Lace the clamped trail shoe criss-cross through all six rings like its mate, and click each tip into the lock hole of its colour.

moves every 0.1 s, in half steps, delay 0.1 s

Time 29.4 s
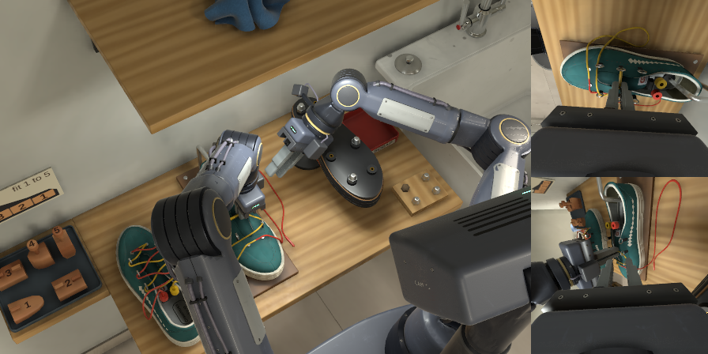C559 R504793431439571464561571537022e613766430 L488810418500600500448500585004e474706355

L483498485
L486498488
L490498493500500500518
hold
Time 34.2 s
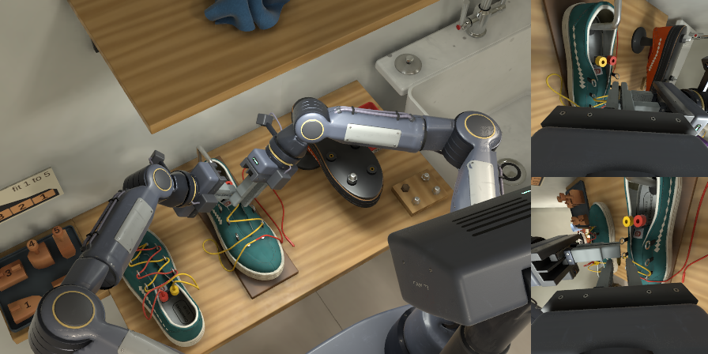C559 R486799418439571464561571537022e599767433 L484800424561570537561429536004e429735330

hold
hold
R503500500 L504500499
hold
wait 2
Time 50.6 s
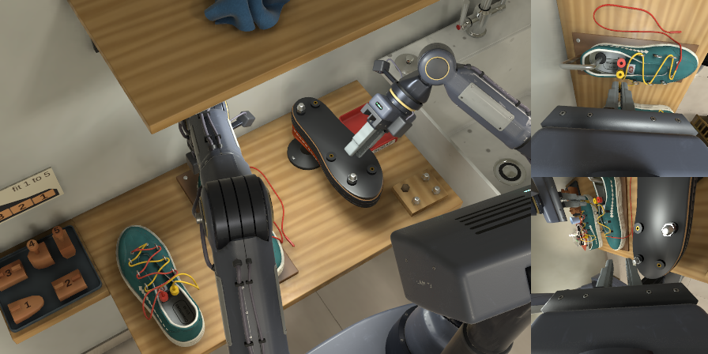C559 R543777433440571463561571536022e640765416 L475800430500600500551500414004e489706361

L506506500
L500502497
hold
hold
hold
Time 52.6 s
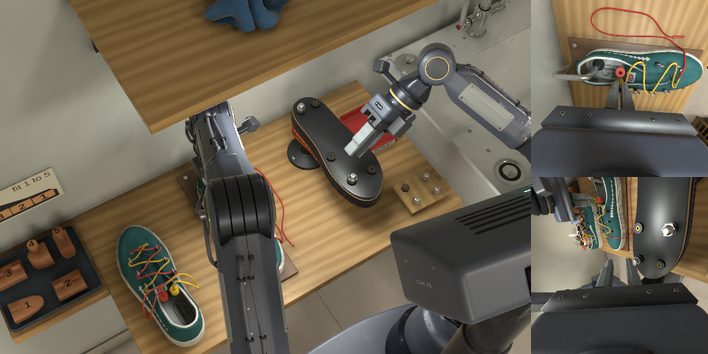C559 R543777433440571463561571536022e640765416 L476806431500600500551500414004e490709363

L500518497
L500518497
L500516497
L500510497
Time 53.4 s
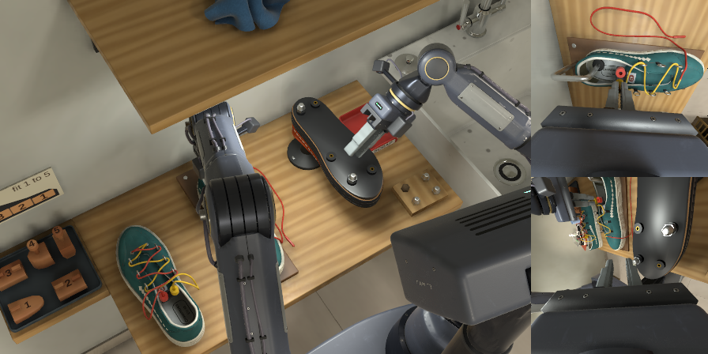C559 R543777433440571463561571536022e640765416 L476807431500600500551500414004e490710364

hold
L500500497
hold
L500498497500500500510
L500498497500500500508
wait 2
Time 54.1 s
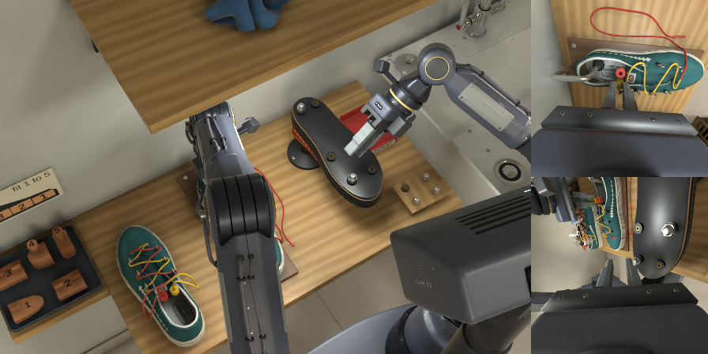C559 R543777433440571463561571536022e640765416 L476807431500600500551500414014e490710364

hold
L499494496
L499488496
L500484497
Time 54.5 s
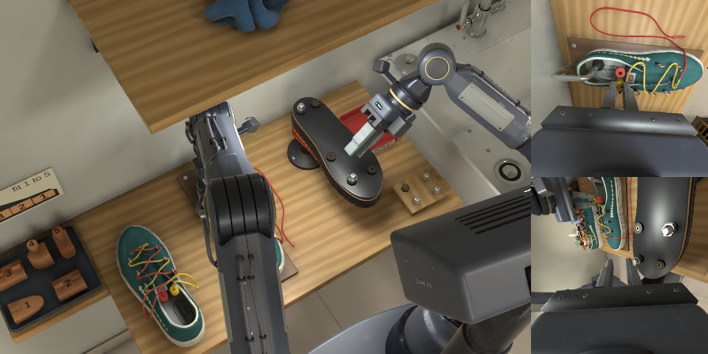C559 R543777433440571463561571536022e640765416 L476806431500600500551500414012e490709364

L499482499
L499484499
L500486497
L500492497
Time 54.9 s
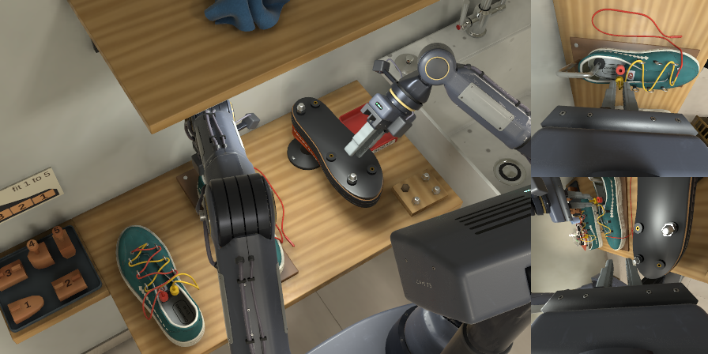C559 R543777433440571463561571536022e640765416 L476803431500600500551500414012e490708363

hold
hold
L500486497500502500500
L504470496500506500500
L516456490501520499500
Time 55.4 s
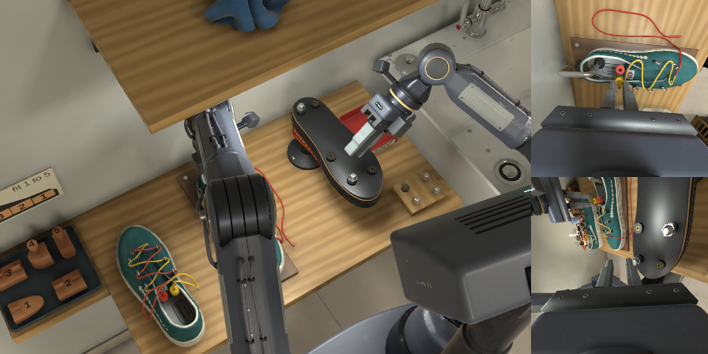C559 R543777433440571463561571536022e640765416 L476801431500600500551500414012e490707362

L530454482500536500500
L546462476500556500500
L560474470500572500500
L563482468500578500500
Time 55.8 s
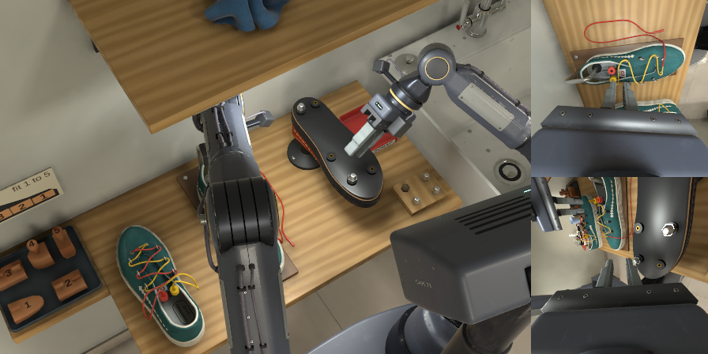C559 R543777433440571463561571536022e640765416 L482793428500600500527500404012e492702357

L566486465500580500500
L570498458500582500500
L573512452500582500500
L572526448500578500500
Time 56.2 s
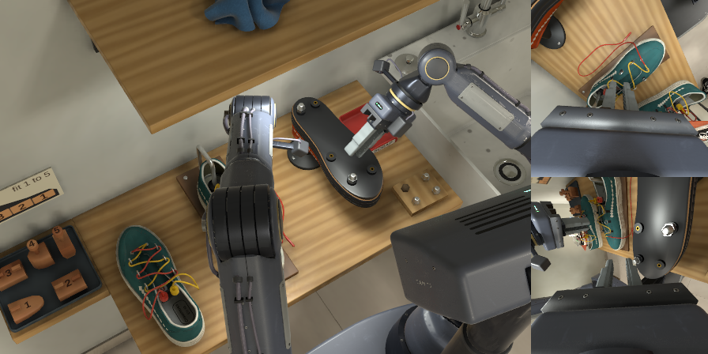C559 R543777433440571463561571536022e640765416 L496790421500600500469500405012e493696351

L569540448500572500500
L555556459500554500500
L543570473499538499500
L524580488499520499500
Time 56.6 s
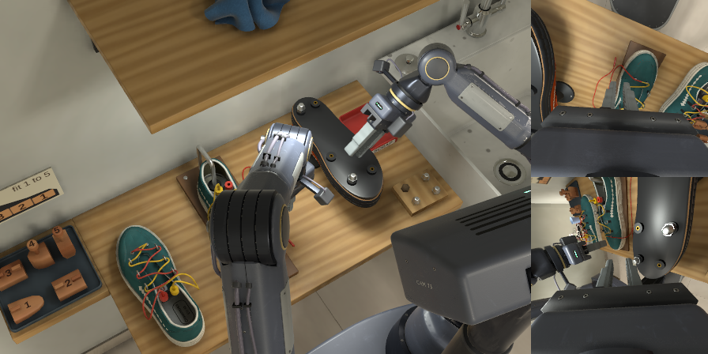C559 R543777433440571463561571536022e640765416 L511799411499600500426500432012e495694349

L511586497
L507588502
L507580502
L504562502
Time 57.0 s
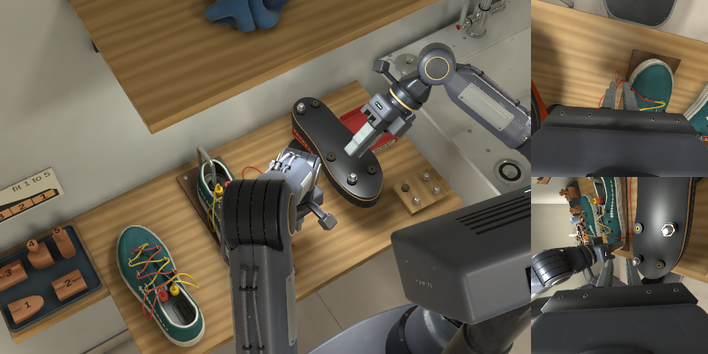C559 R543777433440571463561571536022e640765416 L515817410500600499420500439012e497702358

L503540500
L501518499
hold
hold
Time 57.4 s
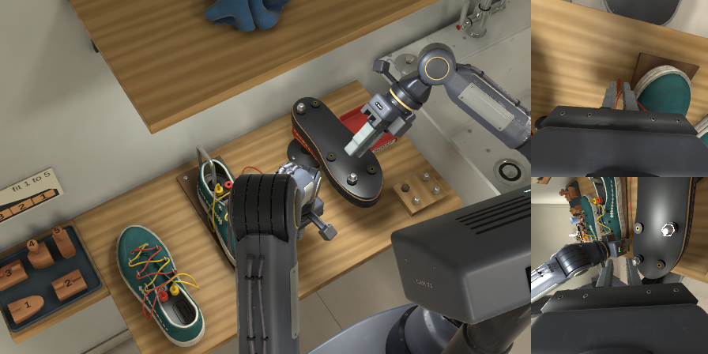C559 R543777433440571463561571536022e640765416 L515827411500600500421500439012e499708363

L499506499
L500516497
L500526497
L500528497
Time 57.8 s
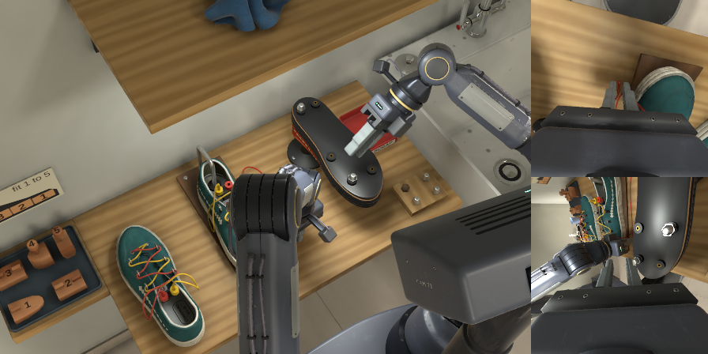C559 R543777433440571463561571536022e640765416 L516829411500600500421500439012e500709364

L499522499
L499512499501500501488
L500504497
hold
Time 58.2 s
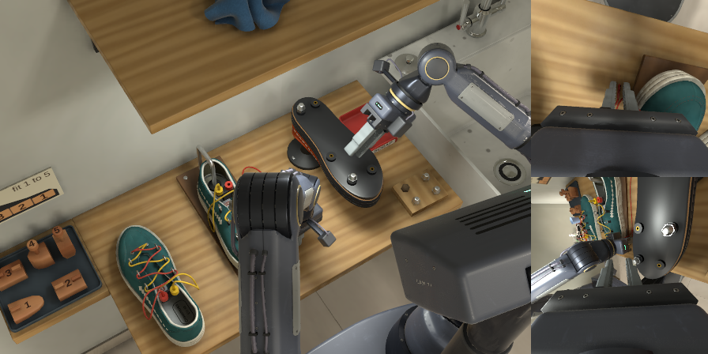C559 R543777433440571463561571536022e640765416 L515834411499600500421500439012e500712366

hold
L499500499
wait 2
L504500496
L509498492
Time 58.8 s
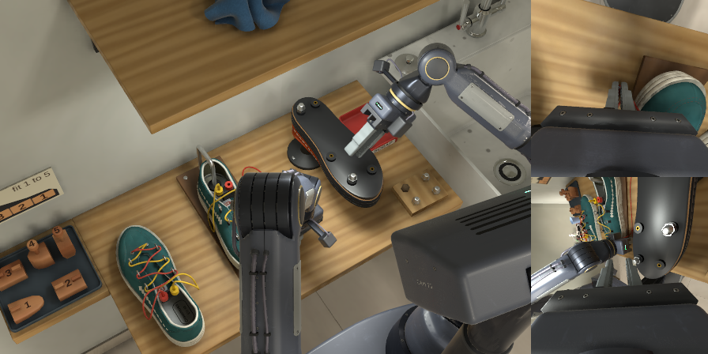C559 R543777433440571463561571536022e640765416 L516834411499600500421500439004e501712366

L517498486
L522498485
L519498488
L513500490501500499510
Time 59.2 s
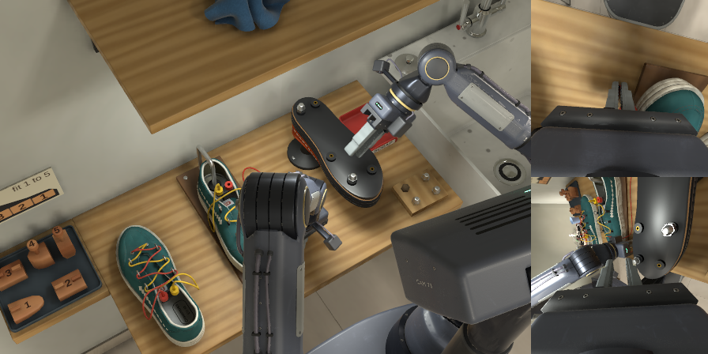C559 R543777433440571463561571536022e640765416 L519834409499600500421499439004e503711366

L506500494501500499508
hold
hold
hold
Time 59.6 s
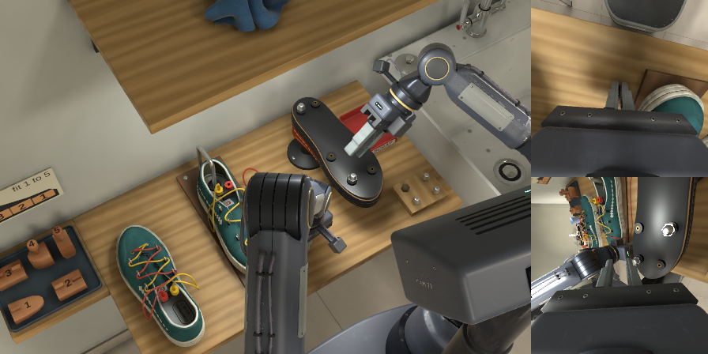C559 R543777433440571463561571536022e640765416 L520834408500600501421500439004e504711366

hold
L499498499
L496498504
L490498510
L483498517
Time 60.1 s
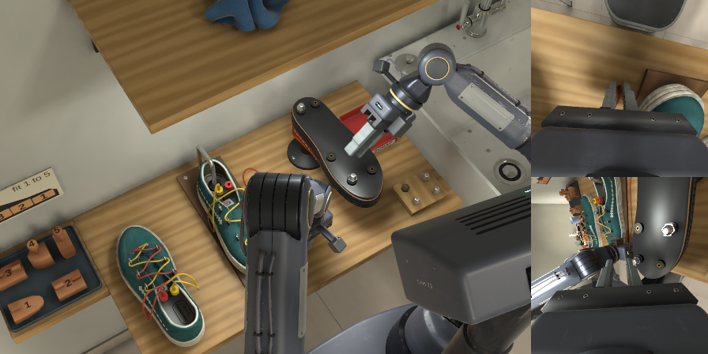C559 R543777433440571463561571536022e640765416 L520834408500600501421500439012e504711366

L481500521
L484500518
L490498510500500500488
hold
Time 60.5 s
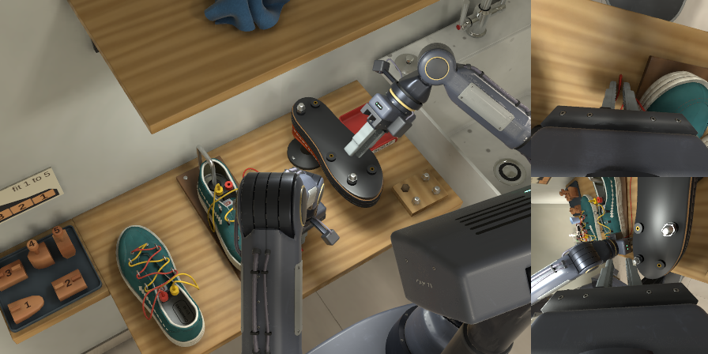C559 R543777433440571463561571536022e640765416 L517834412500600500421500439012e502713367

hold
hold
hold
hold
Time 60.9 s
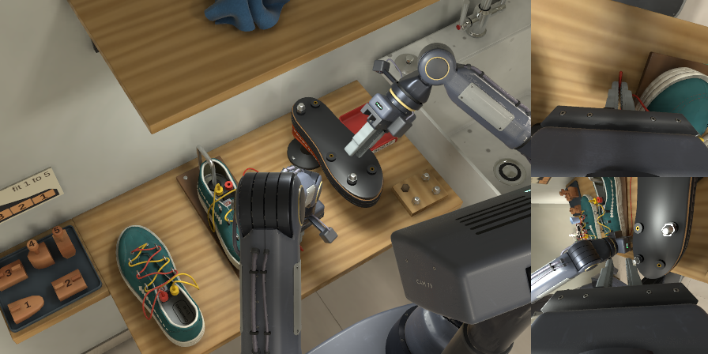C559 R543777433440571463561571536022e640765416 L516834413500600500421500439004e501713367

L500496497
L500484494
L502468487
L505442479500502500500
R497500497 L506422472500504500500e486452453
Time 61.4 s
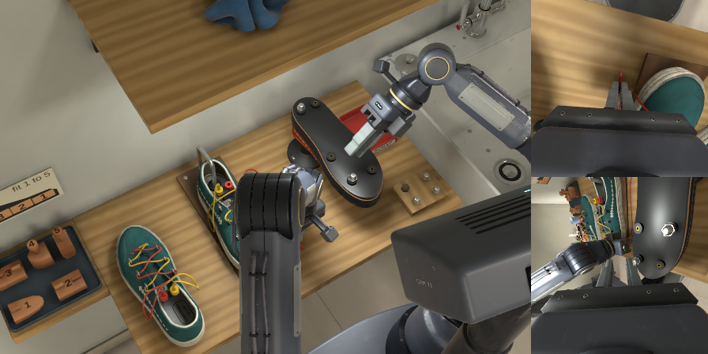C559 R543777433440571463561571536022e640765416 L517829412500600500421500439004e501710365

R486502494497504497500 L506418466500516500500e480450447
R470504492493510496500 L505422462500532500500
R445508489486516491500 L507434461499550501500
R424516487482522490500 L507444458497564500500
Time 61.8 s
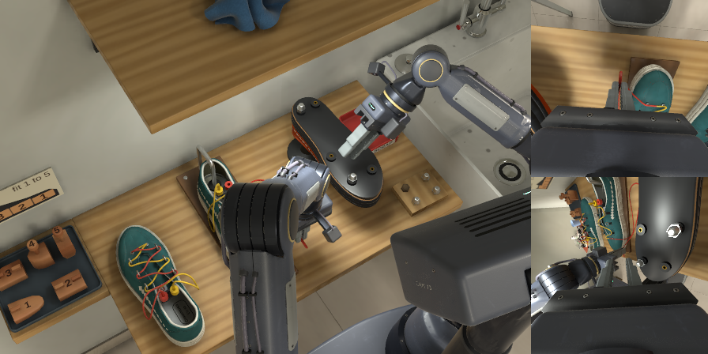C559 R538778433439571464564571531022e638764417 L518813405500600501412500453004e497700354

R413522484482522490500 L498456460497570500500
R413526481486518491500e443500533 L488466467500570500500
R423530477497504497500 L474480478500572500500
R437534474508490506500 L461494488500572500500
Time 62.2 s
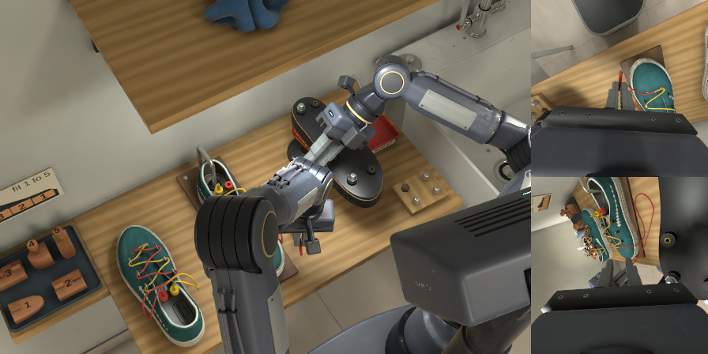C559 R520783429440571463572568514022e628762424 L517804398500600500400500503004e490694346

R450534473517482512500 L454502492500570500500
R458532474521478513500 L451506495500568500500
R471526478518480510500 L449508504500568500500
R481518485513486507500 L450510520500564500500
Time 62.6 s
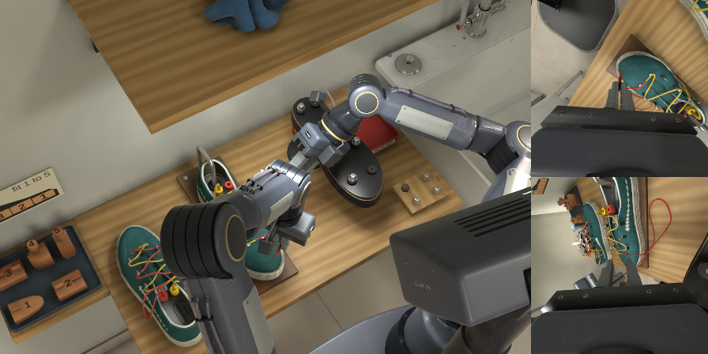C559 R510791424439571463563571531022e620767428 L507805397500600500415500552004e480695344

L451514538500554500500
L452518551501548501500
R500498497 L461522551501538501500
L474522539500526500500
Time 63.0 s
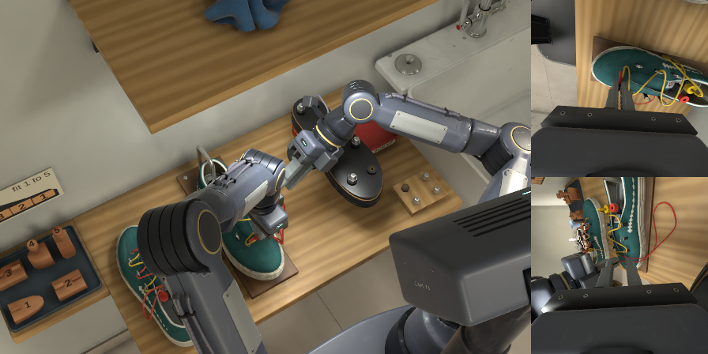C559 R509792423439571464561571536022e618769428 L498808405500600500438500579004e471701348

R500498497 L485518522500514500500
L494512506501506501500
L499506499
hold
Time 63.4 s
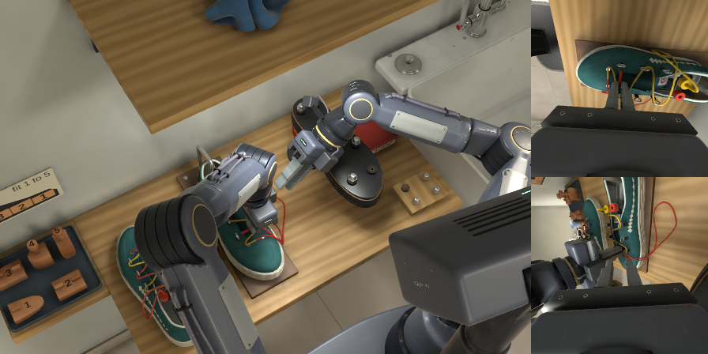C559 R508792423439571464561571536022e618769428 L494812410499600500449500586004e469706352

hold
L497500497
L494500494
L488500490
L482500487
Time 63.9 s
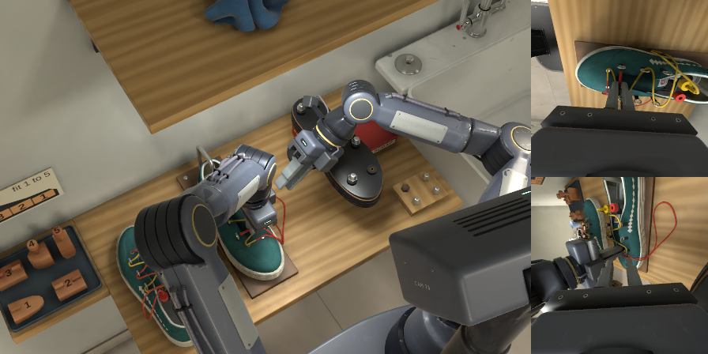C559 R509792423439571464561571536022e618769428 L493812410499600500449500586004e469706352

L481500485
L481498485
L485498490
L489498491500500500518
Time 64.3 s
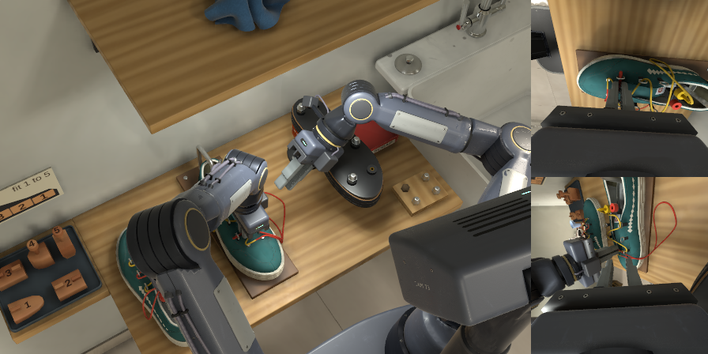C559 R508792423439571464561571536022e618769428 L489812408499600500449500586004e467706350

hold
hold
hold
hold
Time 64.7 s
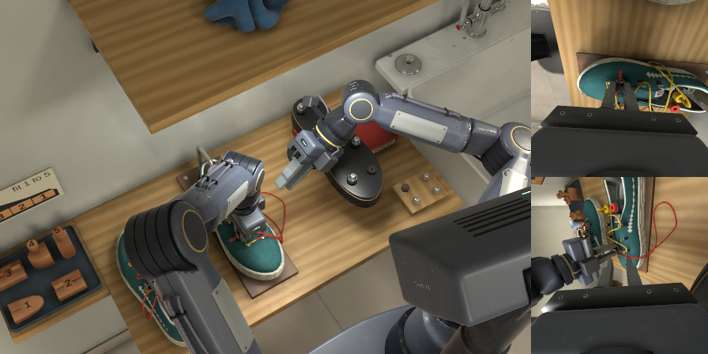C559 R508792423439571464561571536022e618769428 L488812407499600500449500586021e466705349

hold
L499500499
L494500494
L489502491
L481504485
L475506482
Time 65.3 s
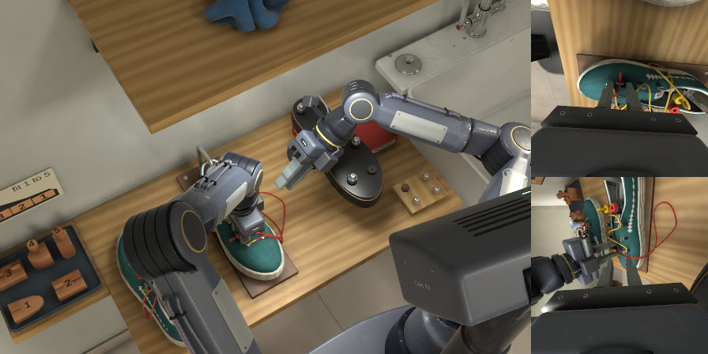C559 R509792423439571464561571536022e618769428 L487813406499600500449500586022e466705349

L478504485
L485502490
L493500493
hold
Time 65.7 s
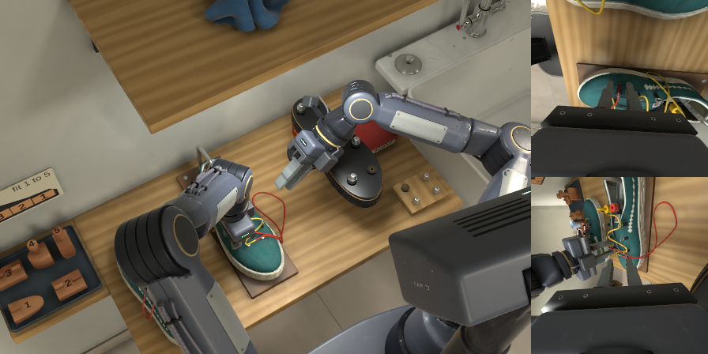C559 R508792423439571464561571536022e618769428 L483814404499600500449500586022e463705347

hold
L500500497501500499478
hold
hold
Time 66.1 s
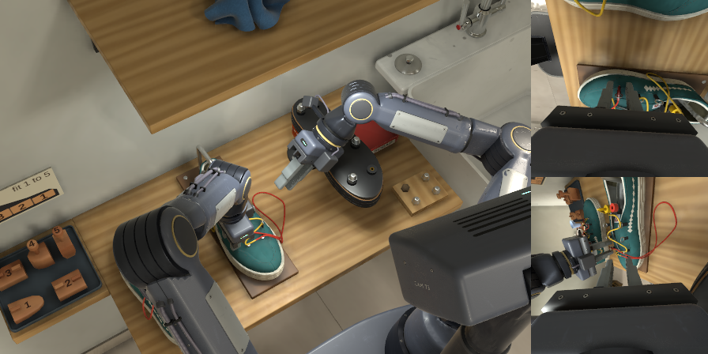C559 R508792423439571464561571536022e618769428 L483814404500600501449500586022e463705346

hold
hold
hold
L499498499
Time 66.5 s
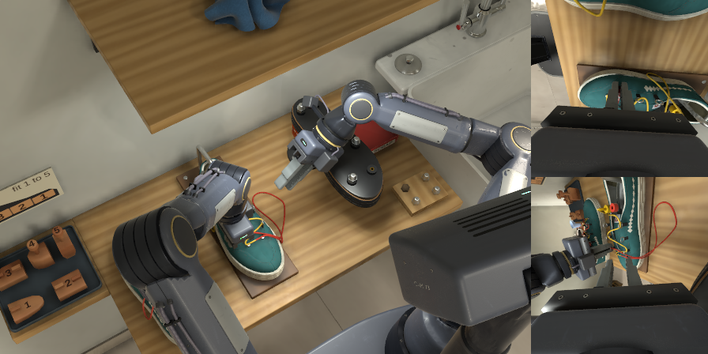C559 R508792423439571464561571536022e618769428 L483814404500600501449499586004e463705346

L493498496
L486496491501504499500
L480492488504516496500
L478484491510532490500
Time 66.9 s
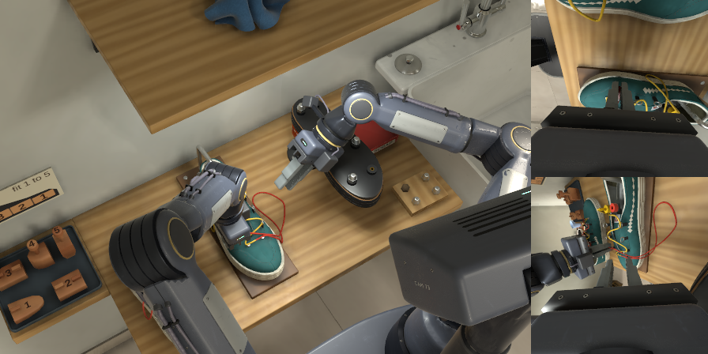C559 R509792423439571464561571536022e618769428 L481814403501600501451499587004e462705345

L479474498516550485500
R499500496 L484466504522564482500
R490502490 L494464511529572481500
R479506481 L502470517533574482500
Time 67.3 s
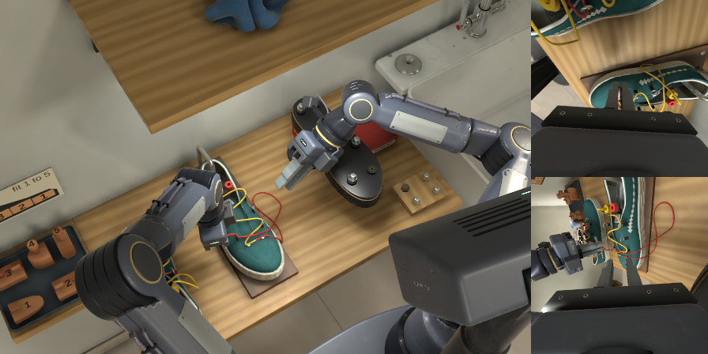C559 R508793423439571464561571536022e618769428 L477808403514598511487491599004e452705336

R463512469e466508510 L514478523539570485500
R450518459e457508513 L525484529546566487500
R449522455e456510512 L532490530548564487500
R453522459 L532490530551564487500
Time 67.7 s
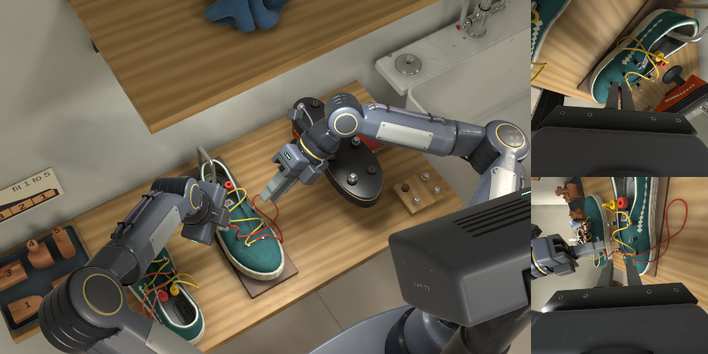C559 R500796416439571463561571536022e613770430 L481804409534590527533461586004e440713328

R461522468 L532490530551560487500
R471522478 L529492528547556488500
R482516487 L524494522536544491500
R490510493 L515496513523528495500
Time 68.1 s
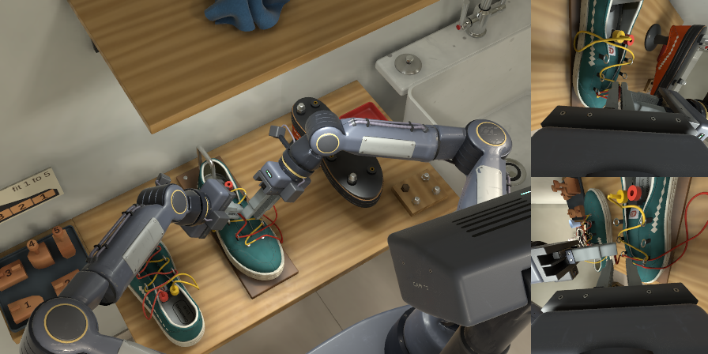C559 R492801411439571464561571536022e605771432 L487802415556574536558433547004e427732325

L510496504511514497500
R500500497 L504498502504504499500
hold
hold
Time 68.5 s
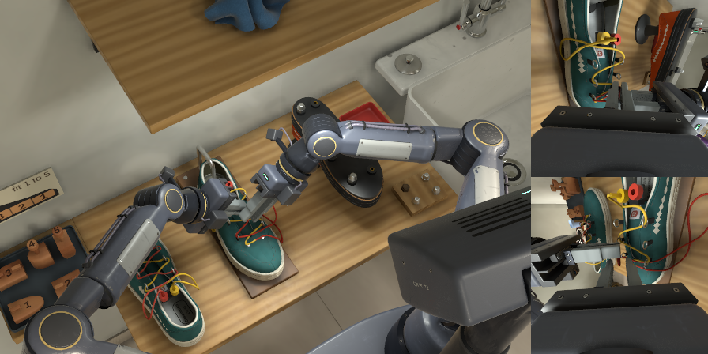C559 R491802410439571464561571536022e604772432 L489802417561570537560429536004e425740325

R501500499500500500478
hold
hold
hold
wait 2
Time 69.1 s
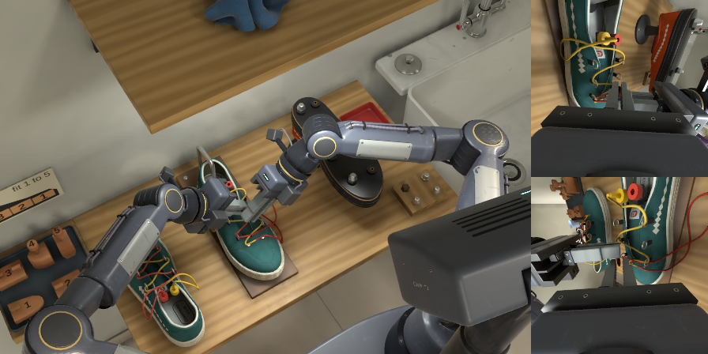C559 R491802410439571463561571536005e604772432 L489802417561570537560429536004e425740325

L500498497
hold
L500498497501500501518
hold
hold
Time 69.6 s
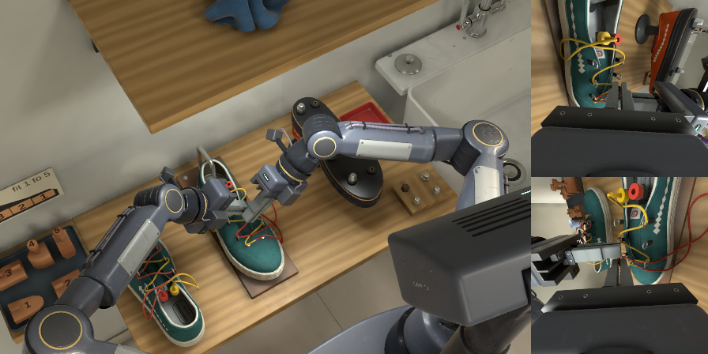C559 R491802410439570463560571537004e604772432 L489802417561570537560429536004e425740325

R501498499 L500498497500500500500
hold
hold
L499496499
L492492494
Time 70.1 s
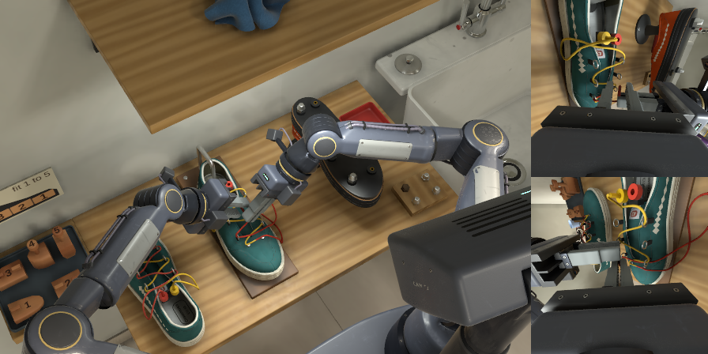C559 R491802410439571464561571536004e604772432 L488802417561570537560429536022e425740325

L482486490
R500500500499508496500 L461478482
R497500503497518489500 L441474476
R493500504495534477500e481456507 L427474473
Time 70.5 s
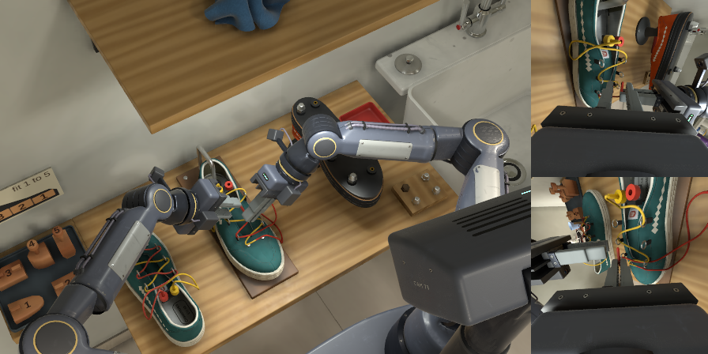C559 R491802411440572465564570533004e604771432 L482799414561570537560429536022e424739321

R493500504489546469500 L428480474e488512459
R491502508490556463500 L442486480
R491504511488560459500 L462490486
R491500511487562460500 L485492493
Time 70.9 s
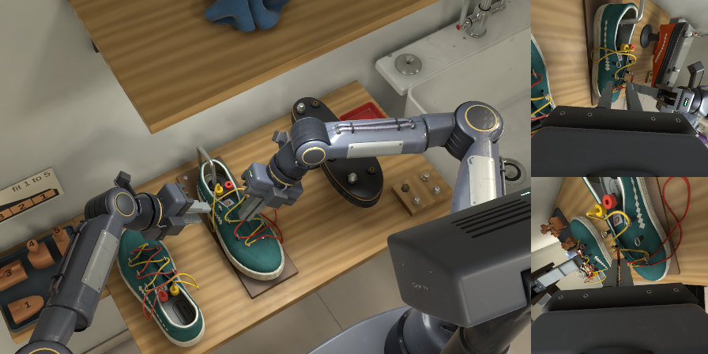C559 R489803412449583480585553502004e598759433 L468795410561570537560429536022e421740312

R493502510487562460500
R493502510488562462500
R491504508490562460500e425462488
R493508507491562462500
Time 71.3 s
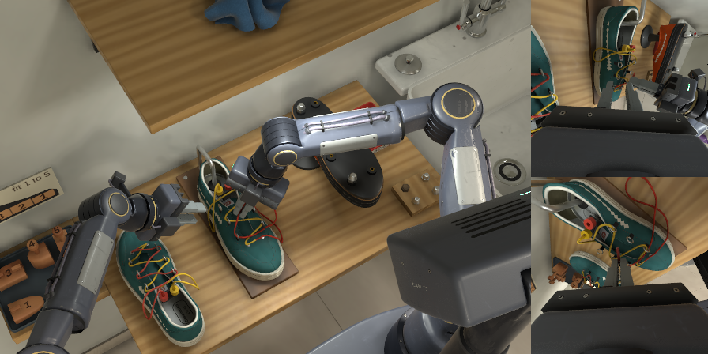C559 R487804415469594491587525457004e585744432 L467795409561570537560429536022e421740311

R496514504495560463500
R498520504499558467500 L501498499
R500524503504550472500
R503522500505538479500e454500486
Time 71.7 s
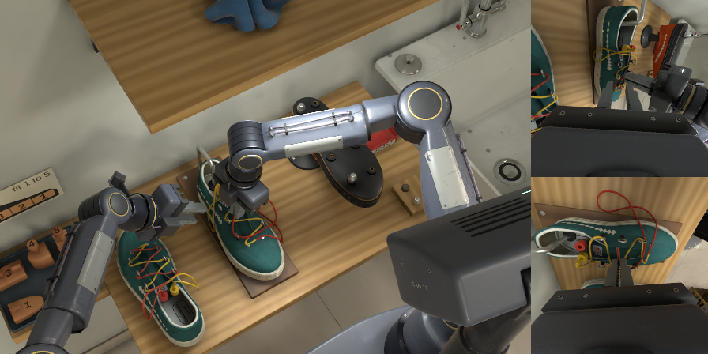C559 R485807416491600497564503424004e569738429 L467795409561570537560429536022e421740311

R501516499506526486500e466506491
R503506500504512493500
hold
hold
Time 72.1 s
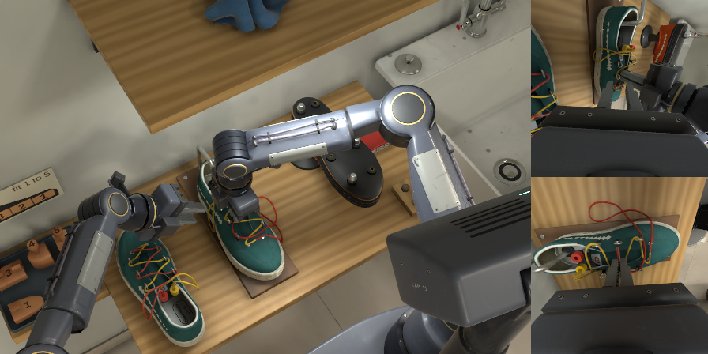C559 R485810416501600500551500414004e562738426 L467795409561570537560429536022e421740311

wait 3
L504500502
R504498499
hold
hold
